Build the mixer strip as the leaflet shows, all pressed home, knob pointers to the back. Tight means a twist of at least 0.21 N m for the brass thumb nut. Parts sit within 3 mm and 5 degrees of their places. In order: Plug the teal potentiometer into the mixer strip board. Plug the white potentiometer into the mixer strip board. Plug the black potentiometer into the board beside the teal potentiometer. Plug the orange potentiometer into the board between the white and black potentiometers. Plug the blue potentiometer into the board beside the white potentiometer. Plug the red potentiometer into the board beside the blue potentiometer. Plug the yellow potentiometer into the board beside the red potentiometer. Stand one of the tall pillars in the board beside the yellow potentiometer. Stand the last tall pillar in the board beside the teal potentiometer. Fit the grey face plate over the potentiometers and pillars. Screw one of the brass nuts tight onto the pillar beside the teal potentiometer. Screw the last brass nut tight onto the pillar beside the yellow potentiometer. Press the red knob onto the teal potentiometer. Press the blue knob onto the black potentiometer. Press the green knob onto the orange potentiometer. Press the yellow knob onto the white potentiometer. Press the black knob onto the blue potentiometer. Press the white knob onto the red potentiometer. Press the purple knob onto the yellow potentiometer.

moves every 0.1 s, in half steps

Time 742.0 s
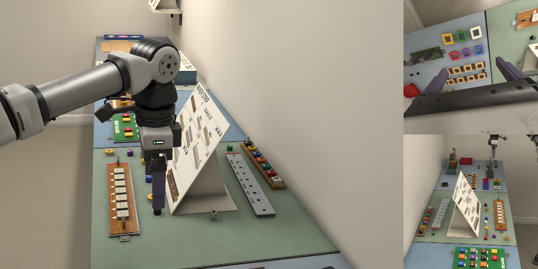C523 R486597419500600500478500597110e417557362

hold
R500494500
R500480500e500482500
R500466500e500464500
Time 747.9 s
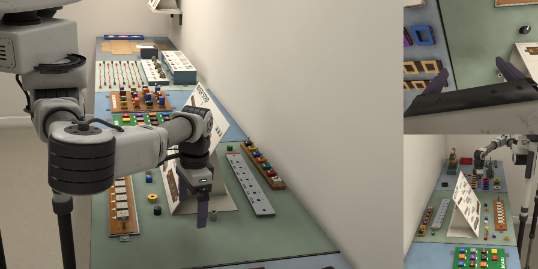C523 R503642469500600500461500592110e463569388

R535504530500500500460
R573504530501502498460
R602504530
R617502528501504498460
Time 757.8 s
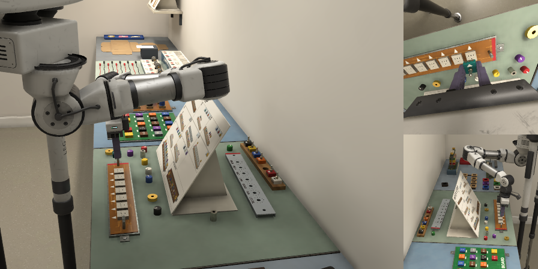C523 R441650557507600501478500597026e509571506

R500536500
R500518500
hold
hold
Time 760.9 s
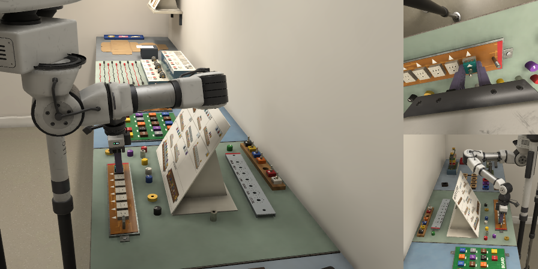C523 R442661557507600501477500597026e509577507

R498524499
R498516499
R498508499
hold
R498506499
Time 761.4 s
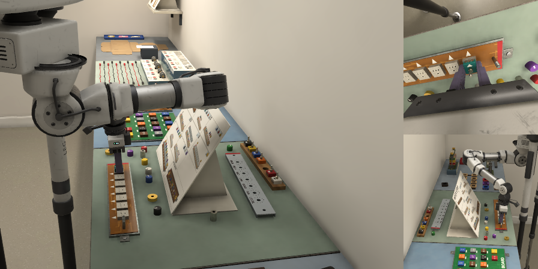C523 R442661557507600501477500597026e509577507

hold
hold
R498502499
R500500500
R500498500
hold
R500496500
hold
hold
R500500500
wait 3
R500500500500500500510
R500500500500500500509
hold
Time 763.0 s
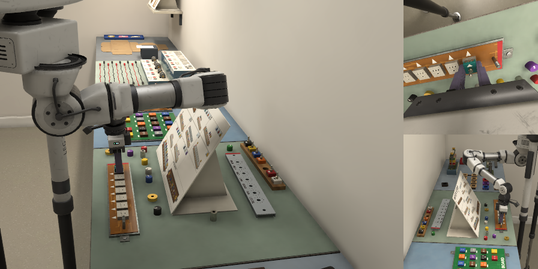C523 R442661557507600501477500597030e509577507

hold
R500490500
R500464500
R502440501
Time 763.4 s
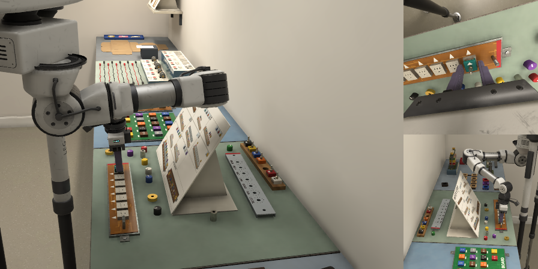C523 R442658557507600501477500597035e510575507

R509424498499502504500
R522428494498502506500
R547454486498500508500
R559480483498500508500
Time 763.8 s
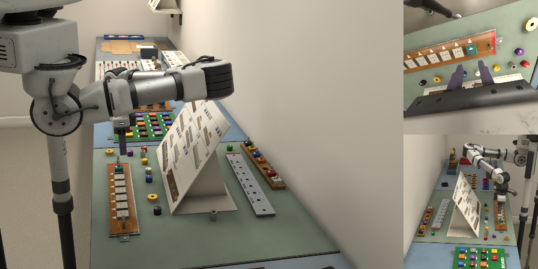C523 R447644556503600500478500598035e512567497

R551496487498500506500
R536500491499500504500
hold
hold
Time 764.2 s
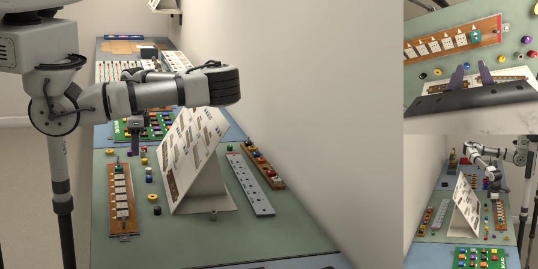C523 R455643554500600500478500598035e515568487

R500502500
hold
hold
hold
B500496504
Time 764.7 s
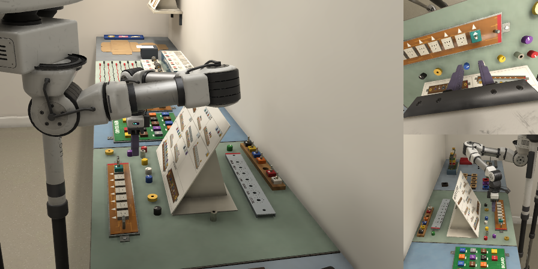C523 R455643554500600500478500598035e515568487

B501489513
B503481523
B505473532
B506467539
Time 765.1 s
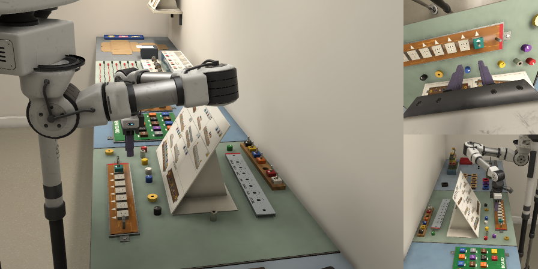C523 R450643552500600500472500596035e514568489

B506464543
B506464543
B506466541
B505470536
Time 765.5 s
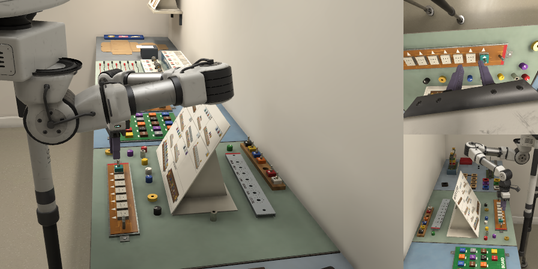C523 R440643546500600500460500592035e511568492

B504477528
B502485518
B501493508
hold
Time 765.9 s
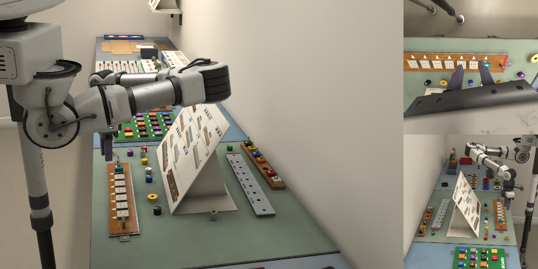C523 R435643542500600500455500589035e509568493

hold
R500500500
hold
hold
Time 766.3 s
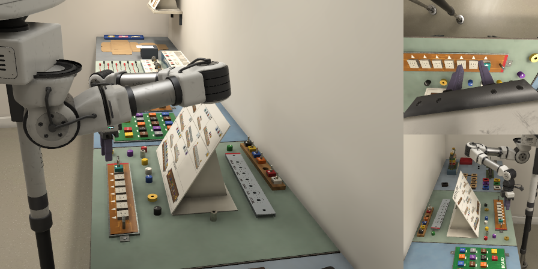C523 R435643543500600500455500589035e510568493

R524502486
R551504471500500500505
R579506455
R598508445500502500500
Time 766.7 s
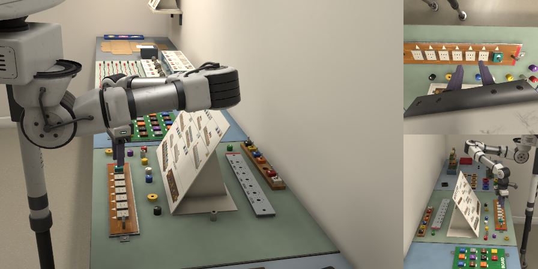C523 R448644535500600500455500589040e514567481

R608508440500504500500
R610508436501504498500
R610510436501504498500
R608510432501506498500
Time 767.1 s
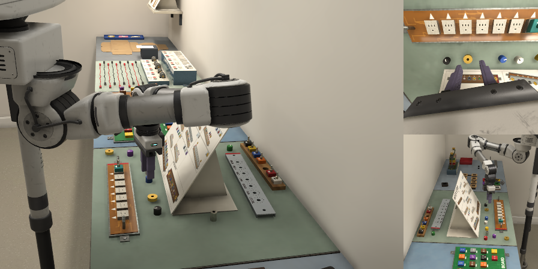C523 R472646522501600501458499591040e517565449

R599508423499506497500
R587506412499506497500
R569504399501506498500
R556502389501506498500
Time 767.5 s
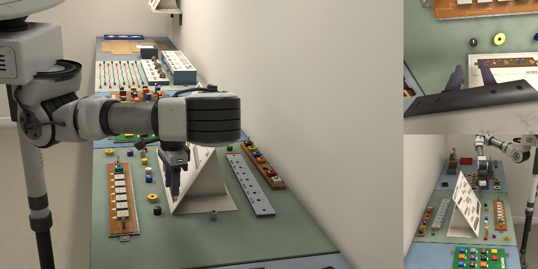C523 R490648501502600501462500592040e510563420

R560500394499506497500e429490374
R575500409499506497500e431494399
R597502443500506500500
R619502478500506500500
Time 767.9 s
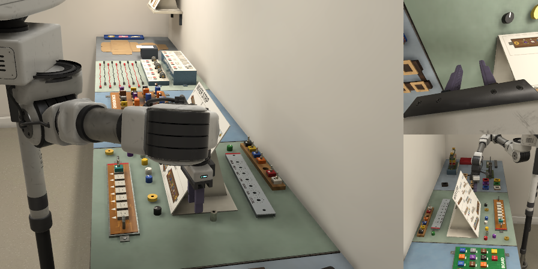C523 R508647485503600502466499594040e496561398

R628502506499506497500
R629502521499506497500
R627500529499506497500
R624500536499506497500
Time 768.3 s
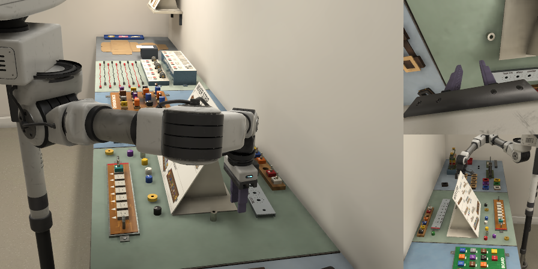C523 R536647489504600501470500595040e502564405

R616500555500506496500
R605502574500506496500
R583500596499506497500
R562500614501506498500
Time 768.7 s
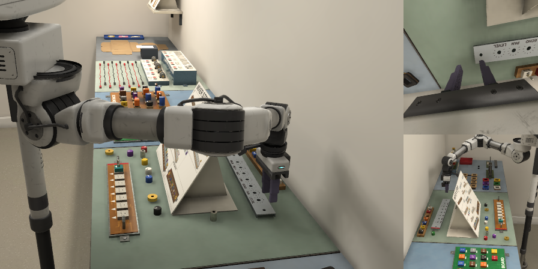C523 R556648506505600501474500597040e512569423

R540500627502504497500
R524500631500504496500
R515500631
R514500628501504498500
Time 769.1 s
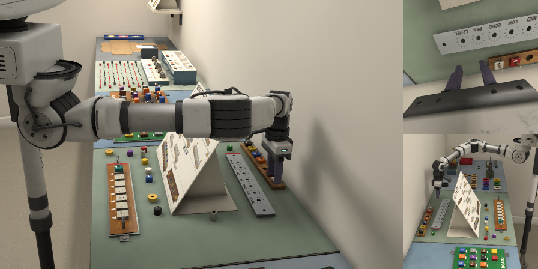C523 R562647532506600501477500597040e518572448

R512504613
R507508592
R505514560
R502518533
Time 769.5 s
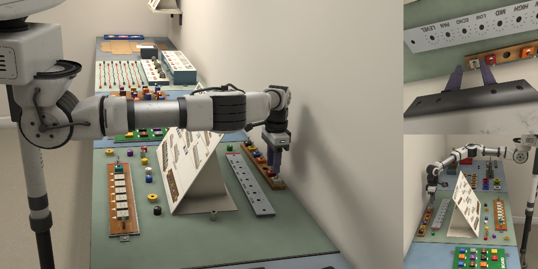C523 R564650549506600501478500598040e518576468

R501512514
R499504506
hold
hold
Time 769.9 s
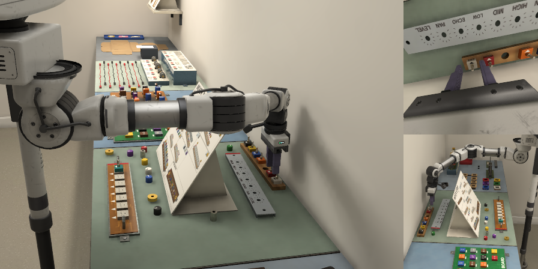C523 R564651550506600502478500598040e517578470

R518500505
R532508509
R523536508
R507562504
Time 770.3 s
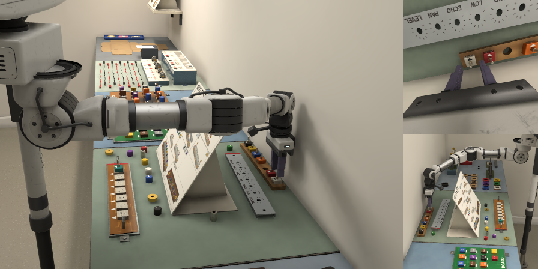C523 R568656551506600502478500598040e517580475

R500552500499500497500
R500528500
hold
hold
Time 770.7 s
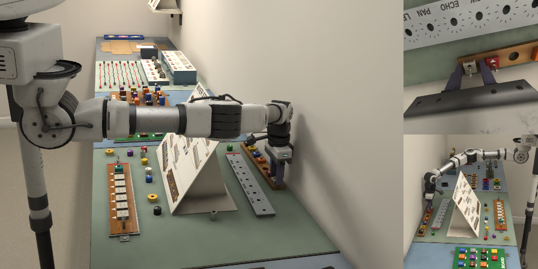C523 R568661551507600501478500598040e516584476

R500500500500500500460
hold
hold
hold
hold
